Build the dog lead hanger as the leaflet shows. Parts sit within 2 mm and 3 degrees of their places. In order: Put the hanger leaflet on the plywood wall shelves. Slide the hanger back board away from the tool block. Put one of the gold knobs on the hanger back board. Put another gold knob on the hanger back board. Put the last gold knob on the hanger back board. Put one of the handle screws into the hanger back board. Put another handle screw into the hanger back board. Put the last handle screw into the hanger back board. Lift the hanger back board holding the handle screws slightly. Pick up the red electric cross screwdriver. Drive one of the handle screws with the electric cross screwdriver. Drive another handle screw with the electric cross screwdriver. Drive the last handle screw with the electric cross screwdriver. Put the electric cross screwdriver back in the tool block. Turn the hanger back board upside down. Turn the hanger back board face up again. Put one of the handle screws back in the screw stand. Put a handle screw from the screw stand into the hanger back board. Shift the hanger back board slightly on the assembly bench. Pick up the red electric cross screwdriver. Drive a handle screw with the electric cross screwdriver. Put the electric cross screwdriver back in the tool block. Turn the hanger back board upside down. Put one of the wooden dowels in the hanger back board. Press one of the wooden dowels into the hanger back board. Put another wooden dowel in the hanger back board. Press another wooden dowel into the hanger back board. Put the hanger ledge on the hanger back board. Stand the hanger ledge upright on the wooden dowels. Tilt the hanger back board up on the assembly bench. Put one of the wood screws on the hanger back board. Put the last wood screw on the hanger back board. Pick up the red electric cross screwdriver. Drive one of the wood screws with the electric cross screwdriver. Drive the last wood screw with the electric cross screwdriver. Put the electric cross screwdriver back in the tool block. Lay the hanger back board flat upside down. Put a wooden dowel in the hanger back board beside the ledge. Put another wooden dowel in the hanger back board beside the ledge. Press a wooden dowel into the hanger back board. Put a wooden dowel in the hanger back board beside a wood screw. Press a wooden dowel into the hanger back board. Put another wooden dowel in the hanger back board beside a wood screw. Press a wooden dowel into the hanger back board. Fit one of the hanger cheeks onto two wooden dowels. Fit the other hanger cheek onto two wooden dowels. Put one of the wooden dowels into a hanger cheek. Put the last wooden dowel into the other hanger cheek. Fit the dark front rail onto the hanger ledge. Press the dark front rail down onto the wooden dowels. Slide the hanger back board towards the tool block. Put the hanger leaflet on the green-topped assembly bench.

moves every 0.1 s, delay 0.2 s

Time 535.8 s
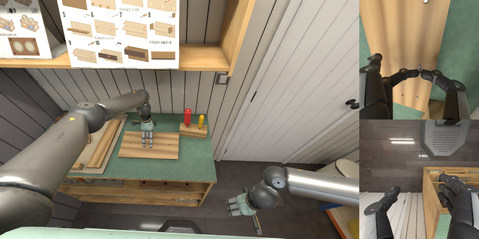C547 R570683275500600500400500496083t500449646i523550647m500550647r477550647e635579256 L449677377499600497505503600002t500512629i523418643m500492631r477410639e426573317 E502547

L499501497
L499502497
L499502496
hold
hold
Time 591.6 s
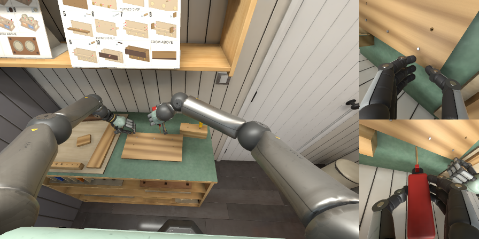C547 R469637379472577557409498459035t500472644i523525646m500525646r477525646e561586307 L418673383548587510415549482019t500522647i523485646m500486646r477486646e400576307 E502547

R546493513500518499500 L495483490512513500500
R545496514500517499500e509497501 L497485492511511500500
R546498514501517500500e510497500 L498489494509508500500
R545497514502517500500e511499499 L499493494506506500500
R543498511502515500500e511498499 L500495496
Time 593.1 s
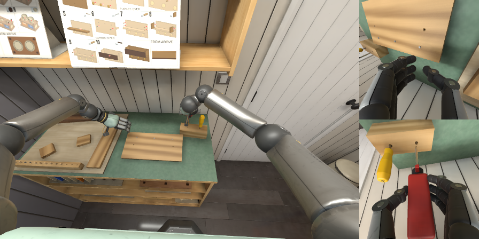C547 R516636393508577564401497516035t500472644i523525646m500525646r477525646e575587305 L415661378551583520414549517014t500517645i523485646m500486646r477486646e380571293 E502547

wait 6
R498500495
R497501493500500499500
R498502495
R500502498
R501502500
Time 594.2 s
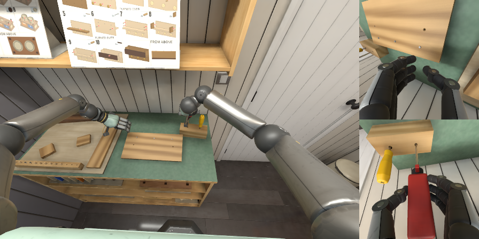C547 R515637392508577564401498515035t500472644i523525646m500525646r477525646e574588305 L414661378551583520414549517014t500517645i523485646m500486646r477486646e380571293 E502547

R502501501i500479493
R502501501
R501502500
R501502499
R501504498
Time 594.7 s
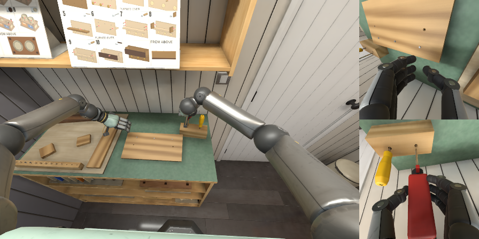C547 R515639393509577563401498516035t500472644i523524645m500525647r477524646e574588305 L414661378551583520414549517014t500517645i523485646m500486646r477486646e380571293 E502547

R502506499 L501499499
R502508499
R502510499
R502512498
Rt500541477m500476491r500478492
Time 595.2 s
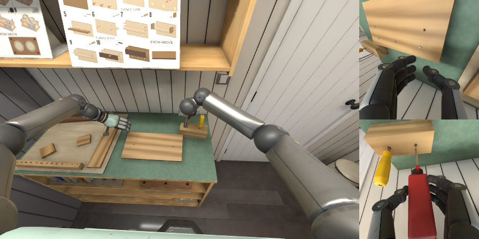C547 R515639394509576564401498516035t500472644i523524645m500525647r477525646e574588306 L415661379552583520414549517014t500517645i523485646m500486646r477486646e380571294 E502547

hold
R502512499
hold
hold
R502505498t500539479r500476492
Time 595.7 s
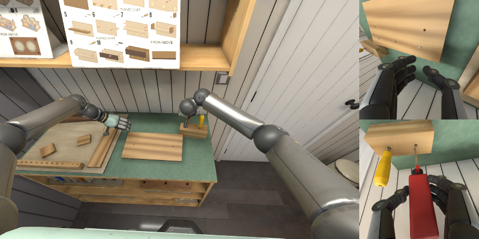C547 R515639394509576564401498516035t500474643i523525645m500527647r477526646e574588306 L415661379552583520414549518014t500517645i523485646m500486646r477486646e380571295 E502547

R502498498
R502493499
R502488499
R501488497
hold
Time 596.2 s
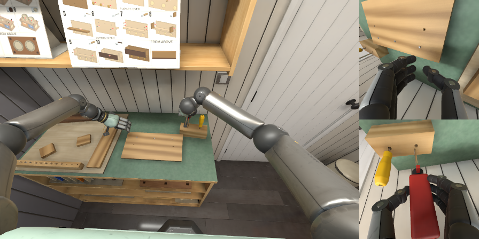C547 R515639393509577563401499516035t500474643i523526646m500527647r477526646e573588306 L415661379551583520414549517014t500517645i523485646m500486646r477486646e380571294 E502547

hold
hold
hold
hold
hold
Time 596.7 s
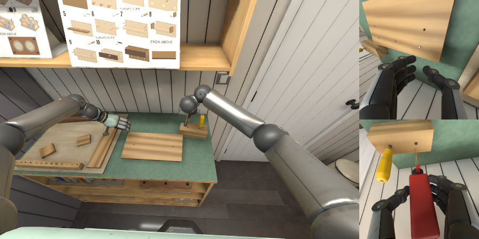C547 R515636393509577564401498516035t500474643i523526646m500527647r477526646e573587306 L414660379551583520414549517014t500517645i523485646m500486646r477486646e380571293 E502547

hold
hold
R502500495501500503500
R502501493501500505500
R503502495500500504500
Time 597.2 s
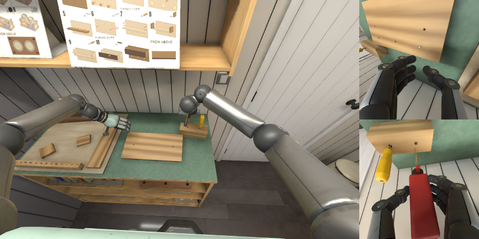C547 R515636393509577564401498516035t500474643i523526646m500527647r477526646e573587305 L414660378551583520414549517014t500517645i523485646m500486646r477486646e380571293 E502547

R502501499
R501502500
R501502500
R501501501
R502501501
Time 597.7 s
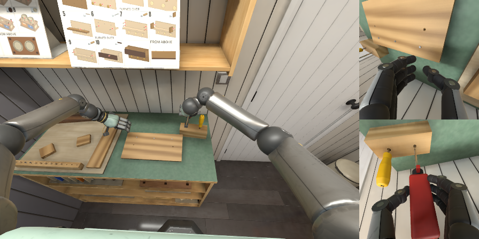C547 R515638392505577564401493516035t500474643i523526646m500527647r477526646e576589304 L414660378551583520414549517014t500517645i523485646m500486646r477486646e379571293 E502547

R502501500
R502503498
R501505498
R501507499
R502509499
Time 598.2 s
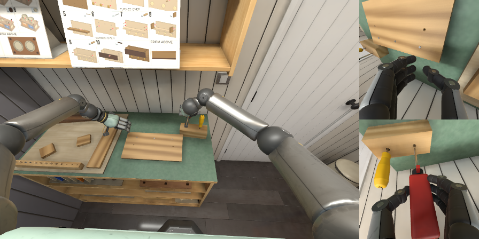C547 R515639393505577564401493516035t500475643i523526646m500527647r477526646e577589304 L414660379551583520414549517014t500517645i523485646m500486646r477486646e380571293 E502547

R502511498
hold
R502511499
hold
hold
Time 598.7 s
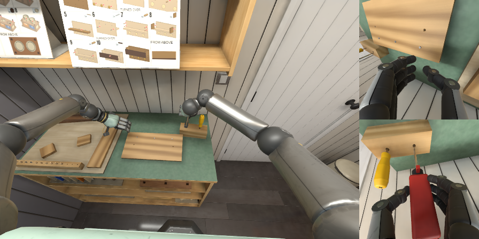C547 R515639394505576565401493516035t500475643i523526646m500527647r477527646e577589305 L415661379552583520414549518014t500517645i523485646m500486646r477486646e380571295 E502547

hold
R502505498
R502498498
R501493499
R500488499
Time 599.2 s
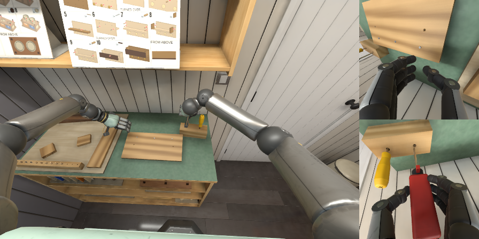C547 R516639394505576564401494516035t500475643i523526646m500527647r477527646e577589305 L415661379551583520414549517014t500517645i523485646m500486646r477486646e380571295 E502547

R500488497
hold
hold
hold
hold
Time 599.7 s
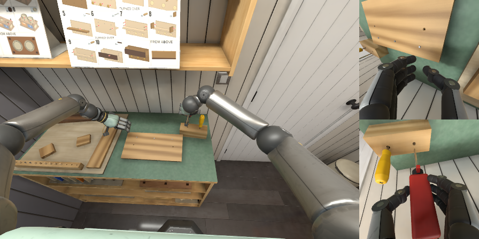C547 R515636393505577564401493516035t500475643i523526646m500528647r477527646e576588304 L414660378551583520414549517014t500517645i523485646m500486646r477486646e380571293 E502547

hold
hold
hold
hold
R501504495500500501500
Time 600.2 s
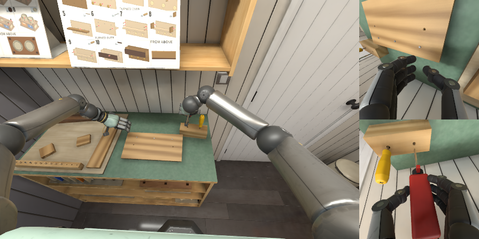C547 R515636393505577564401493516035t500475643i523526646m500528647r477527646e576588304 L414661378551583520414549517014t500517645i523485646m500486646r477486646e380571293 E502547

R501510493500500502500
R502509495
R502504499
R502502500
R501502500
